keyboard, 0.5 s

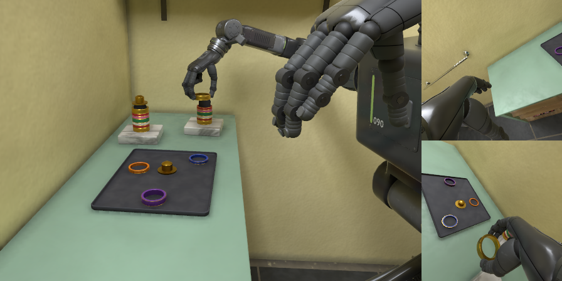R -24 233 1020, 1 100 -4, -88 -1 -48, 51, tips 15 14 124, 24 80 125, 6 80 125, -10 42 59, -21 41 54. L 128 87 297, 0 100 0, 99 0 14, 96, tips 15 12 123, 21 -106 124, 4 -106 125, -13 -107 122, -28 -104 102. Base. Camera 1179, 1 36 93, 100 -2 0

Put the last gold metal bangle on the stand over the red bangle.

R> d7 f7 w100 x15
